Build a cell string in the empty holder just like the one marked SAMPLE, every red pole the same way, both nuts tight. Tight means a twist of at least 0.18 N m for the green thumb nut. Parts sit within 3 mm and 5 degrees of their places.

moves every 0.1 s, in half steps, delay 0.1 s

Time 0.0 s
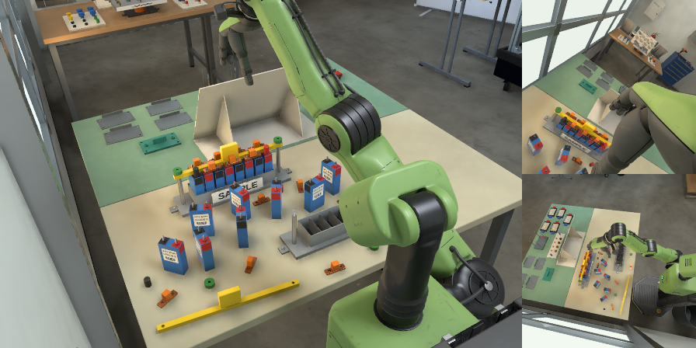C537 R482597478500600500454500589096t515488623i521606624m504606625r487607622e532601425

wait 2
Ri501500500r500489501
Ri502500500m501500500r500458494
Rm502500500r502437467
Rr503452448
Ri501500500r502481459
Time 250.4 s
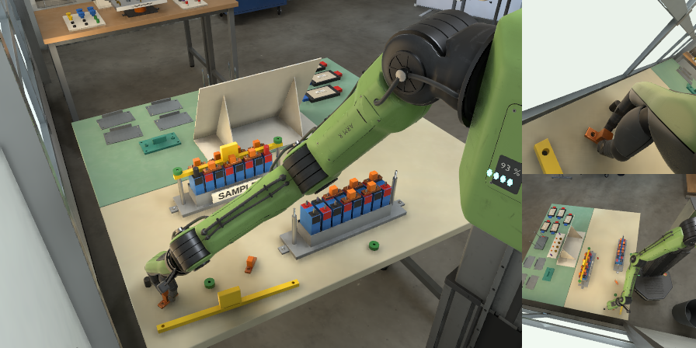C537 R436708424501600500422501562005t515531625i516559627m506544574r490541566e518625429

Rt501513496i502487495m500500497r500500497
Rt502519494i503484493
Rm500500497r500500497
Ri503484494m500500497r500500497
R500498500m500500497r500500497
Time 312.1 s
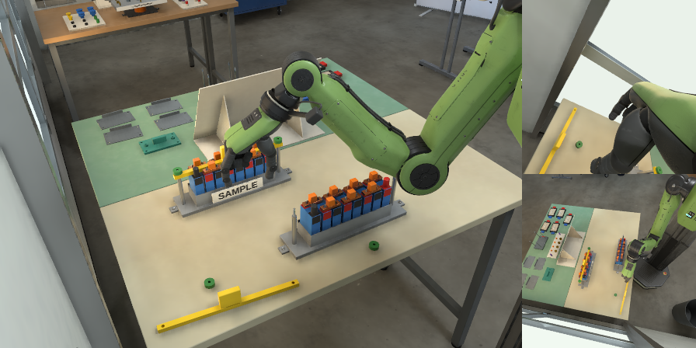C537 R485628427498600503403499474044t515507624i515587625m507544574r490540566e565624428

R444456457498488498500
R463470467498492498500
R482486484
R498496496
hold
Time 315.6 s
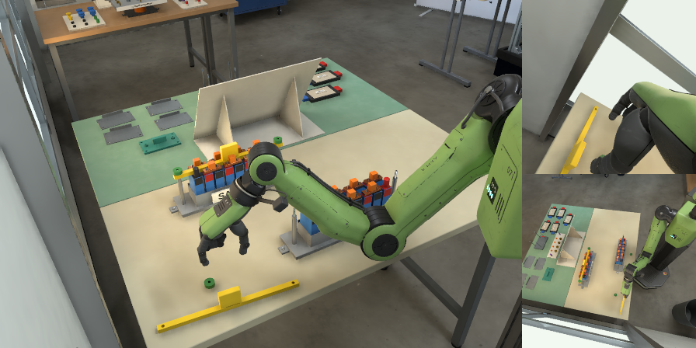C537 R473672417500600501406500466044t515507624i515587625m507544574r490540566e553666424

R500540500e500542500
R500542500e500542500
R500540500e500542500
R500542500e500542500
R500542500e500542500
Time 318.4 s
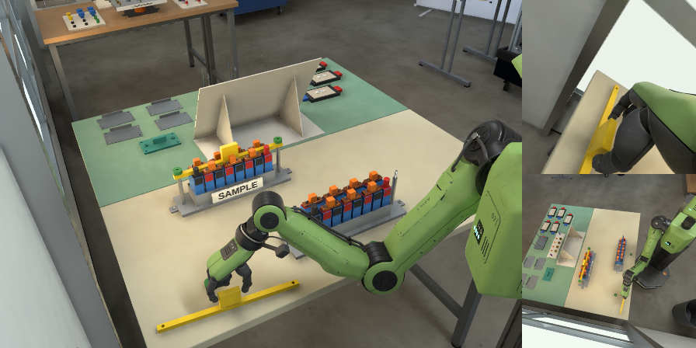C537 R473701417500600502406501465035t515513624i515580625m507544574r490540566e556691424

Rt500504500i499495500
Rt500499500i500499500
Rt501506499i501493499m500500499r500500499
Rt501513498i502487498m500500497r500500497
Rt501518498i502483497
Rm500500497r500500497
Rt501518497i502482496m500500497r500500497
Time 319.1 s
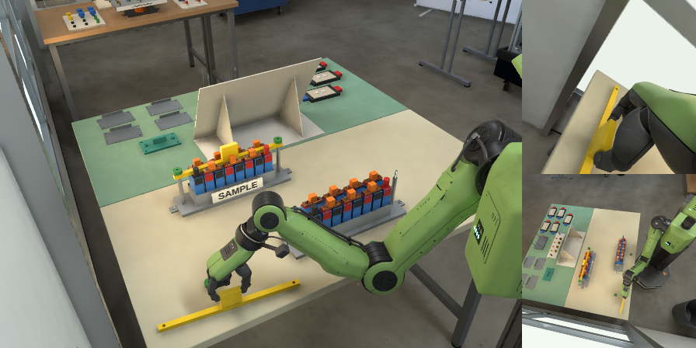C537 R473701417500600502406501465029t515516624i515576625m507544571r490540564e556691424

Rm500500497r500500497
R500494500m500500497r500500497
R500480500
R500452500i502482497m500500497r500501497
R500418500
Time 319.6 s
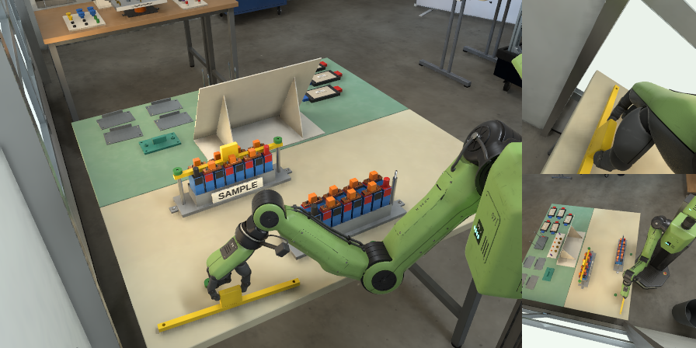C537 R473700417500600502406501465029t515516624i515576625m507544567r490540559e555691424

R500396500m500500497
R500390498m500501498r500501499
R502392498498500504500
R508398499497502512500
R514402501496504522500r500501499
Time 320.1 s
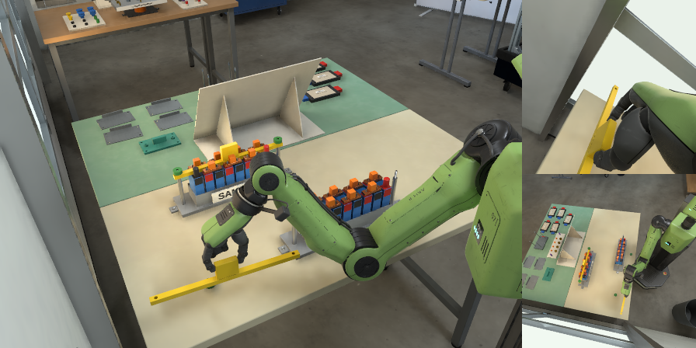C537 R473674417498600501406499465029t515516624i516576626m507545563r490542557e544679424

R518406502495504531500
R516428503496504526500
R508466501
R500492500500500502500
hold
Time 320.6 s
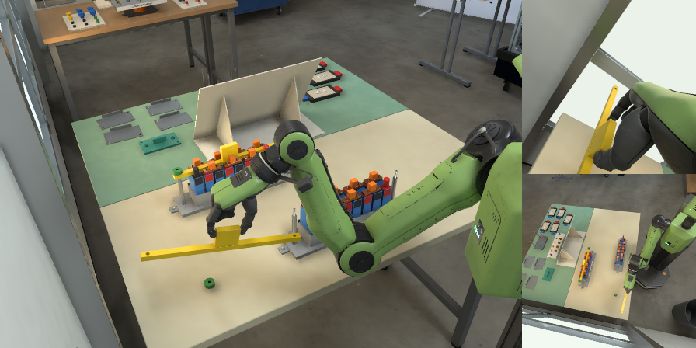C537 R476654418479598498407479469029t515516624i516576626m507545563r490543556e541675423

hold
R502494500
R502482500e500484500
R500466500e500466500
R500452500e498454500
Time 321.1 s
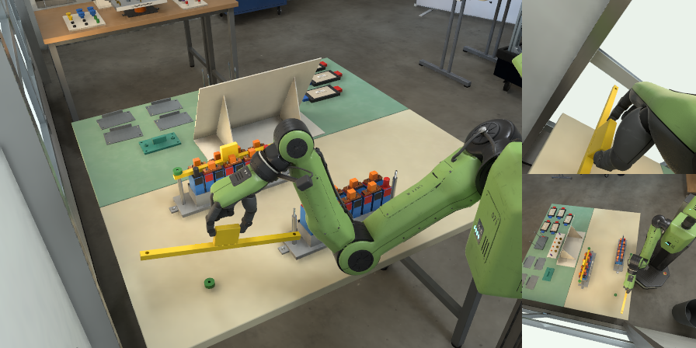C537 R476652418479598498407480468029t515516624i516576626m507545563r490543556e541673423

R502446500e496450500
R500450500e498454500
R500458500e500458500
R500466500e504466500
R500480500e508478499
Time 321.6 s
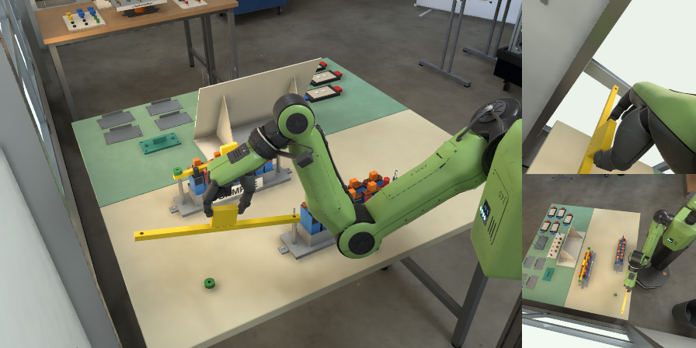C537 R476639418479598498407480468029t515516624i516576626m507545563r490543556e540661423

hold
hold
hold
hold
R493486513508498503500
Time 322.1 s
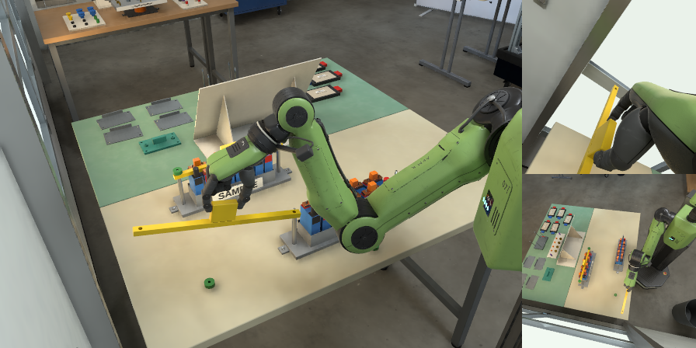C537 R476637418479598498407480468029t515516624i516576626m507545563r490543556e541658423

R487478531516496505500
R486486564518504502500
R488502589518512498500
R494512605516518497500
R502516608514522497500
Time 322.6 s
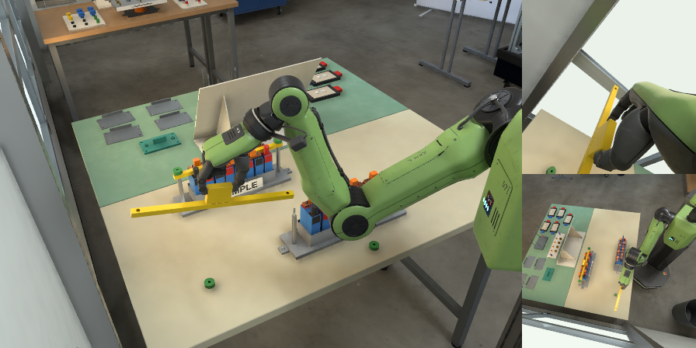C537 R473635430478597511407482468029t515516624i516576626m507545563r490543556e538656432

R510516608514522499500
R518514605514522501500
R524510604516520501500
R529504600518516502500t502518497i501482496
R529490572525504508500
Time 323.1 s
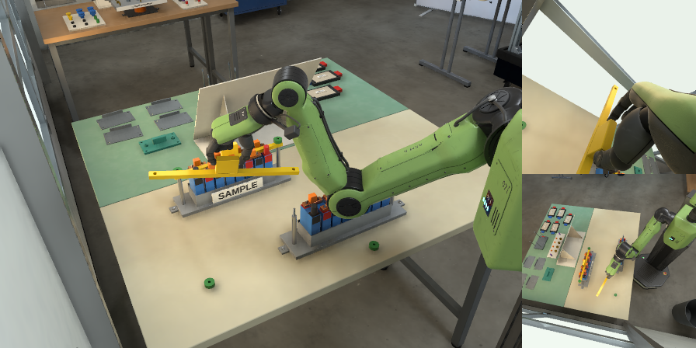C537 R476639459483595527402486485029t515516624i516576626m507545563r490543556e541659451

R526472540527492514500
R521466512528486516500
R514468503526484518500
R513488531524498518500
R516510571518512518500
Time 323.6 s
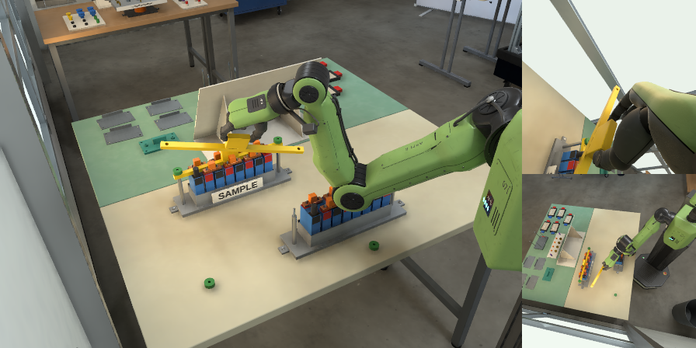C537 R481633470469583547405478476029t516516624i515576625m507545563r490543556e545663459

R521522597514522517500
R525526602509526515500
R529524602509526515500
R533520599509524515500
R500500504500500500500t499518497
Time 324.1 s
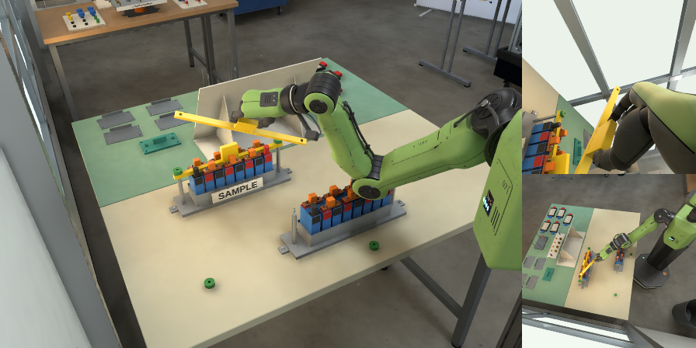C537 R485636490467572561406468488029t516516624i515575625m507545563r490543556e560669476

hold
R500498504
R498498502500500500500
hold
hold
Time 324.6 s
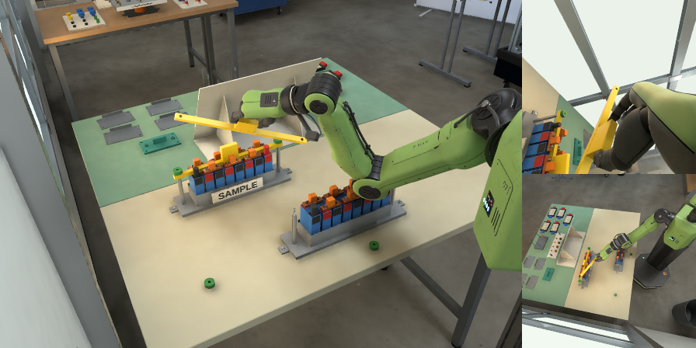C537 R485636490467572561406468488029t515516624i515575625m507545563r490543556e560669476

R500500500
R500498500
R500488500e500488500
R500472500e500472500
R500456500e498458500
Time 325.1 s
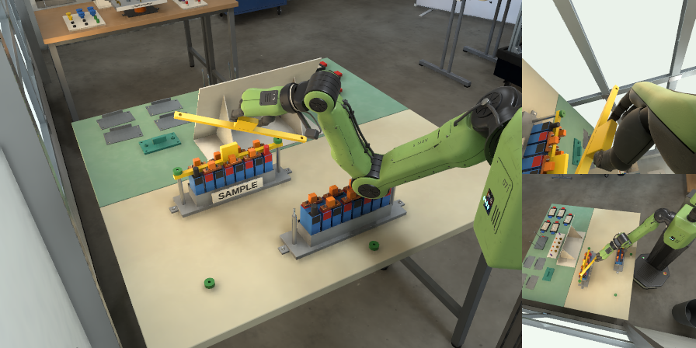C537 R485634491467572561406468488029t515516624i515575625m507545563r490543556e560668476

R502446498e494452501
R502446498e494452499
R500454500e498456500
R500458500e500458500
R500460500e502460500
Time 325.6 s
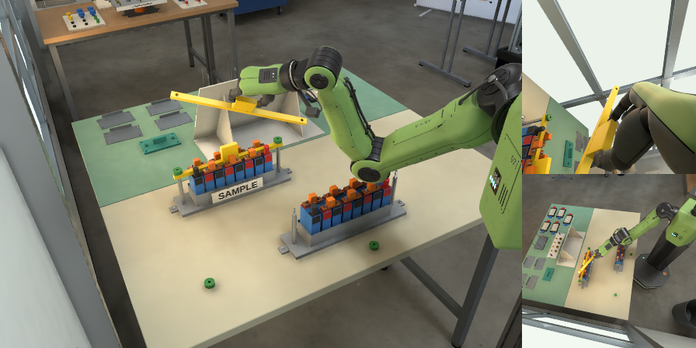C537 R485621491467572561406468488029t515516624i515575625m507545563r490543556e558656476

R502464500e504462500
R502476500e510472501
Re508488501
R500498500
hold
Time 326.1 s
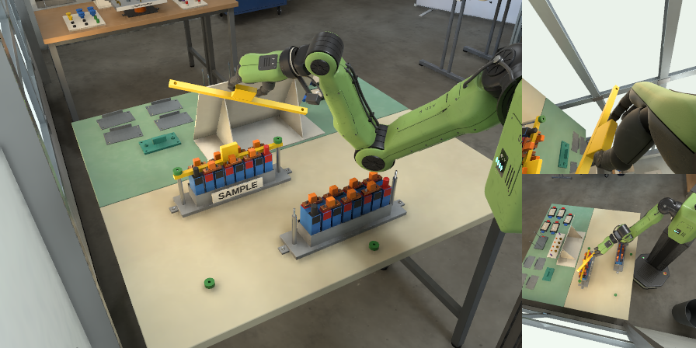C537 R485615491467572561406468488029t515516624i515575625m507545563r490543556e560648476

hold
hold
R512522501505498493500
R524550504509498487500
R540572518513500485500
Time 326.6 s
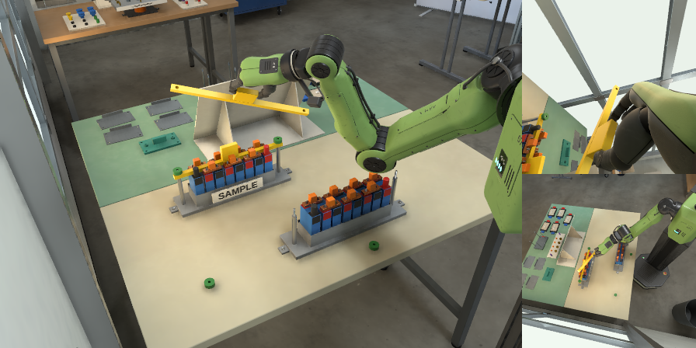C537 R487618491469572562405471486029t515516624i515575625m507545563r490543556e561649476

R549582532515502487500
R558584543515504493500
R561578551514504497500
R565574552514502499500
R567568552512498501500
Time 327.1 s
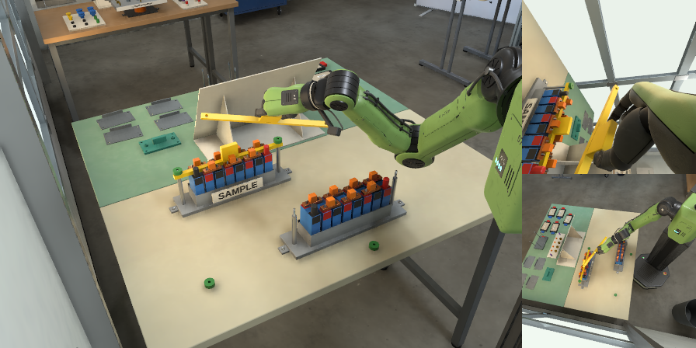C537 R501639502476565572403480486029t515516624i515575625m507545563r490543556e587656488

R560558547508494501500
R550546540504488500500
R537538531500486498500
R524530526495486494500
R512522525491488493500
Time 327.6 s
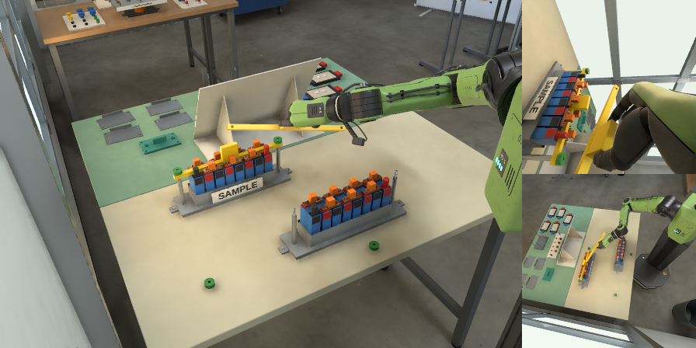C537 R514652513470562573405481476029t515516624i515575625m507545563r490543556e618631513

R502514526489490491500
R490508525489492491500
R478504524487494491500
R468500523485496491500t499518497
R458496522483496491500
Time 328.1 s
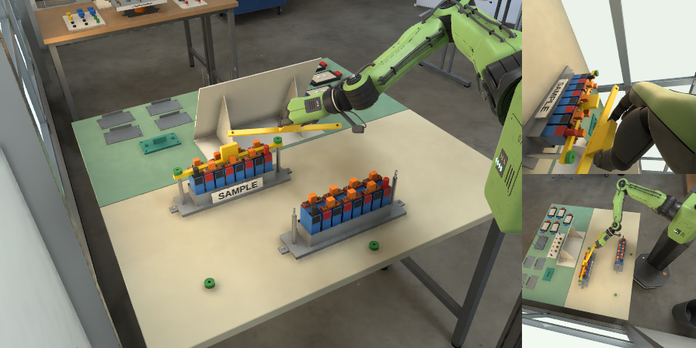C537 R512656520469571564406486470029t515516624i515575625m507545563r490543556e610591524

R450496523479498490500
R446496525475500488500
R444496527469502487500
R448494529467504487500
R458494526467508487500
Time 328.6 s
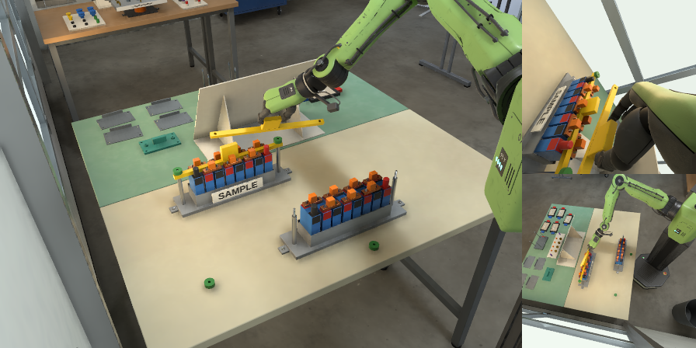C537 R499656526477586545405489472029t513516624i515575625m507545563r490543556e587565518

R466492523467512487500
R474484522467514487500
R480476522467516489500
R484466522467518491500
R488460521467520491500t502518497
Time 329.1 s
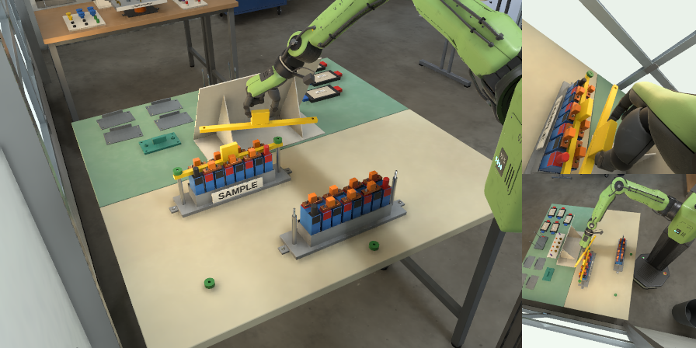C537 R492652532492598518401494487029t513516624i515575625m507545563r490543556e574560511

R490454521469520493500
R494450519471522495500
R495454514476518496500
R499464510482514496500
R501480506490508497500
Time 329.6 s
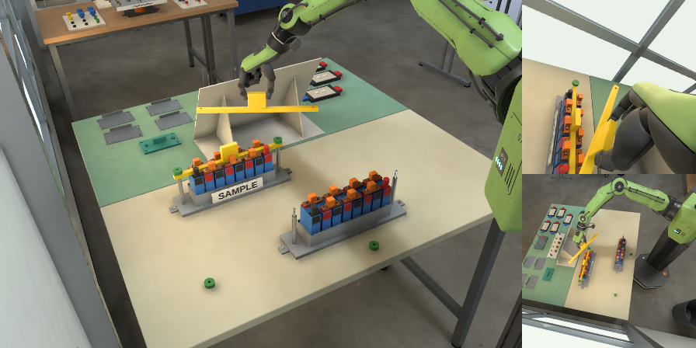C537 R490640536499600493400499506029t513516624i515575625m507545563r490543556e572559509

hold
hold
hold
B498500504
B493500517
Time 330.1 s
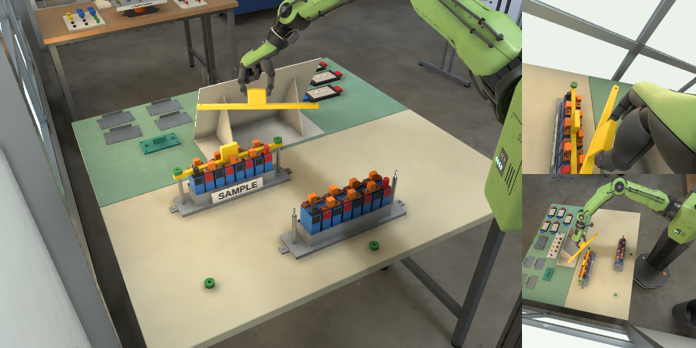C537 R490639536500599490400501508029t513516624i515575625m507545563r490543556e571559509

B486500534
R499496494 B480499550
R499494492t503518497 B475499561
B473498566
B473498566
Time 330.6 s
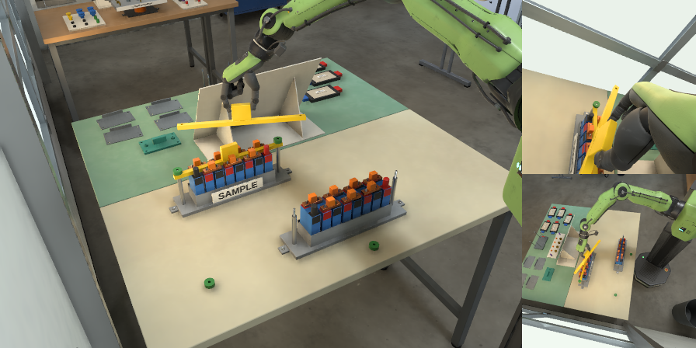C537 R479639512501599490400501492029t514516624i515575625m507545563r490543556e564559500

B476499558
B480499546
B487499532
R500500502 B493500515
R498502504 B494500504
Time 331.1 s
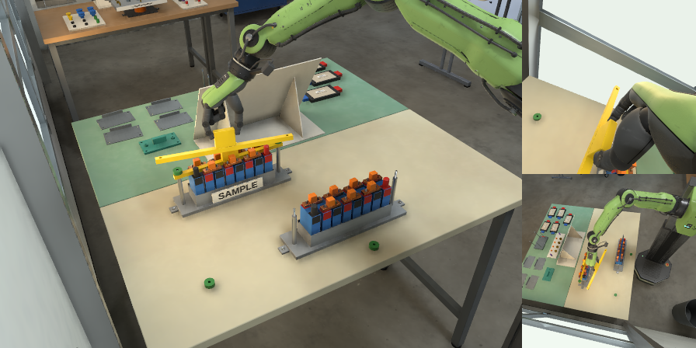C537 R471638484503599490403500474029t515516624i515575625m507545563r490543556e556559487

R500502504498500500500 B488500502
B477500506
B466500510
R508492499 B457499513
B449499515
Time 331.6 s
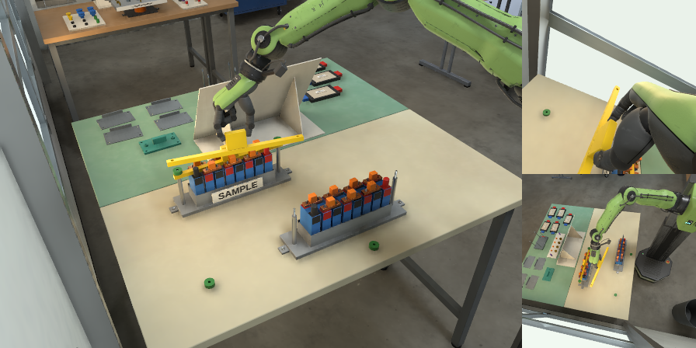C537 R480639484503599490404501472029t515516624i515575625m507545563r490543556e564559487

R500498500500500500500 B442499516
B437499517
B434499520
B432499520
R500498496 B431498521
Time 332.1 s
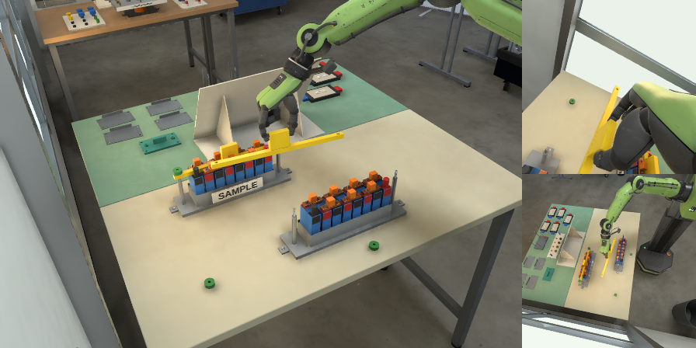C537 R506639482504599490406500466029t515516624i515575625m507545563r490543556e588559490

R500498498 B433498520
B436499518
R498500502 B441499515
Rt500519497 B447499516
B455499513
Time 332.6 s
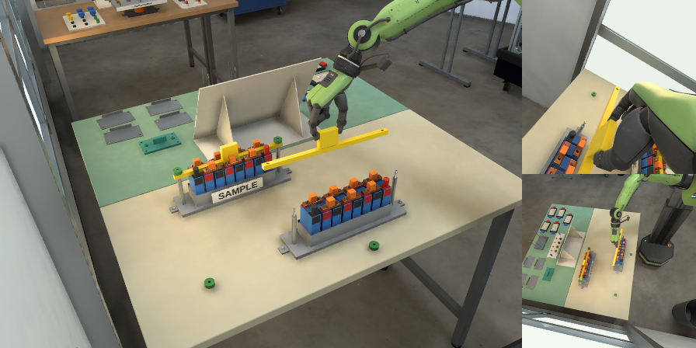C537 R534638481505599490409500459029t515516624i515575625m507545563r490543556e615559496

B463499510
B473500507
B483500504
B493500502
hold
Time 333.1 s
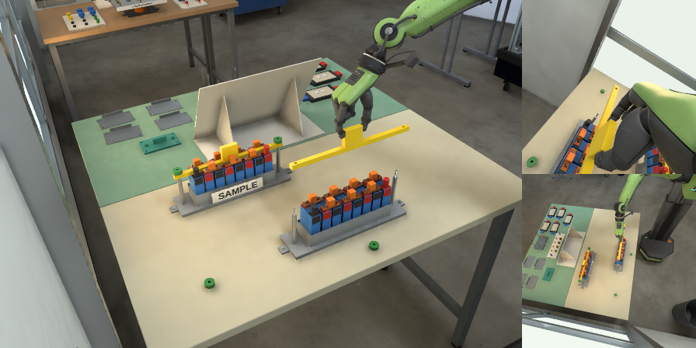C537 R546638482505599491410500456029t514516624i515575625m507545563r490543556e629559500

hold
hold
hold
hold
hold
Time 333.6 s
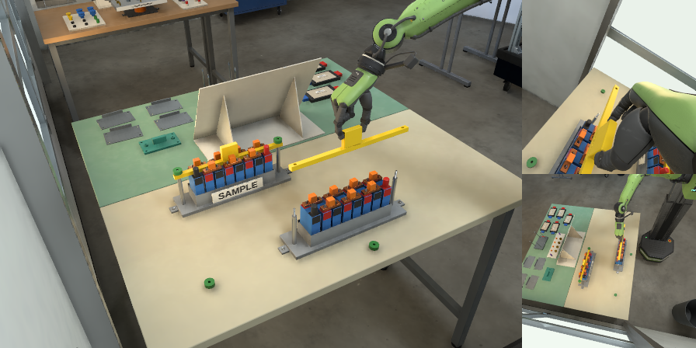C537 R546639481505599491410500456029t514516624i515575625m507545563r490543556e629559500

hold
hold
R502508500e500510500
R502522500e500524500
R500538500t502518497e500538500
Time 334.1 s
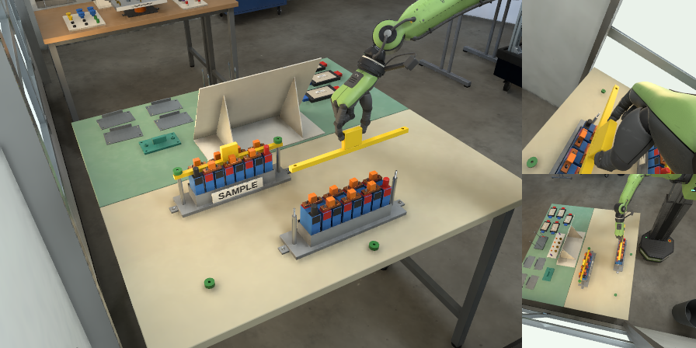C537 R546640481505599491410500456029t514516624i515575625m507545563r490543556e629560499

R498550500e498546498
R498558500e498548498
R498552498e498546498
R500544498e500544498
R500538498e500542500
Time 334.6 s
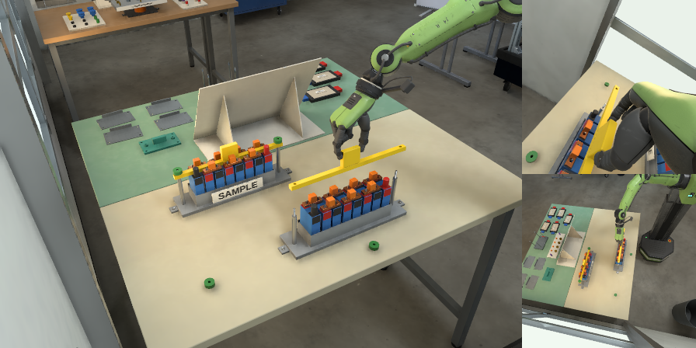C537 R546654481505600491410501457029t514516624i515575625m507545563r490543556e629572499

R498530500e502540500
hold
hold
hold
hold
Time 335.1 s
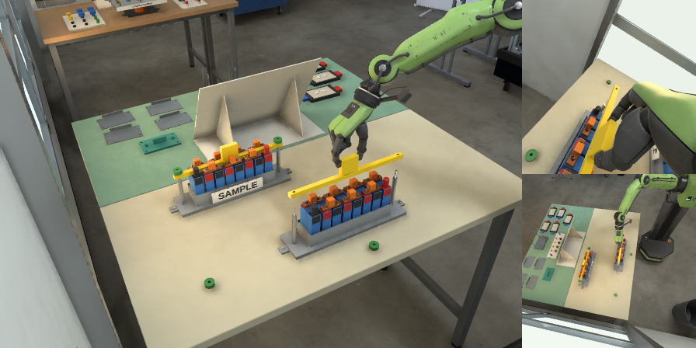C537 R545659481505599491410500456029t514516624i515575625m507545563r490543556e629580499

R502502500
hold
R502514500502502500500
R504528500504502500500
R504530500504502500500
